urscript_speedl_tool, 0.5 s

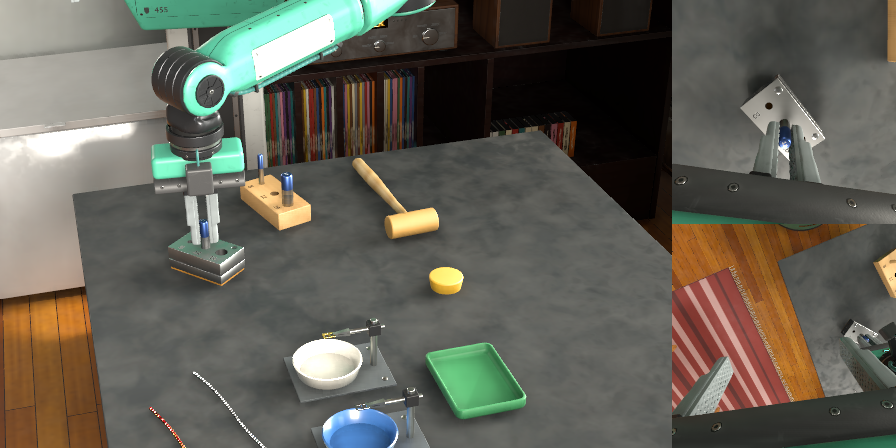R -397 427 1365, 0 100 0, 100 0 9, 110. L -182 707 1245, 0 100 2, 99 -1 15, 11. Camera 764, -1 49 87, 100 2 0

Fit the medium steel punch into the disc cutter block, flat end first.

speedl(in_tool([0.000, 0.000, 0.000, 0.00, 0.00, 0.00]), a=5) # right
rq_move(0) # right
speedl(in_tool([0.000, -0.001, 0.011, 0.00, 0.00, 0.00]), a=5) # left
rq_move(255) # left
